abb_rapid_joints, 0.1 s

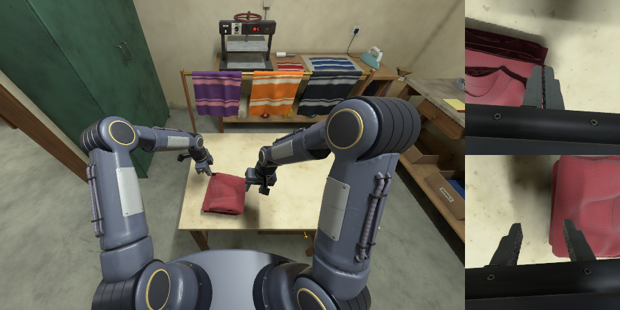R joints -25 39 -16 113 0 31 12, 413 -90 942, 0 17 -98, 0 98 17, 49. L joints 5 57 12 84 -27 44 -67, 536 116 882, -2 -21 -98, 100 0 -2, 2. Torso joints 591. Base. Head 0 50. Camera 51 0 1600, 64 0 -77, 0 -100 0
T_ROB_R: MoveAbsJ [-25.0,38.8,-16.1,113.3,0.3,31.0,12.0], vmax, fine, tool0;
T_ROB_R: g_MoveTo 48.9;
T_ROB_L: MoveAbsJ [5.2,56.8,12.4,84.4,-27.1,44.3,-67.4], vmax, fine, tool0;
T_ROB_L: g_MoveTo 1.6;
Set_torso [590.9];
Set_base [0.0,0.0,0.0];
Set_head [0.0,49.9];

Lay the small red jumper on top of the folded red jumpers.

T_ROB_L: MoveAbsJ [4.1,52.8,10.3,92.5,-30.0,34.4,-64.5], vmax, fine, tool0;
T_ROB_L: g_MoveTo 0.0;
Set_head [0.1,49.9];
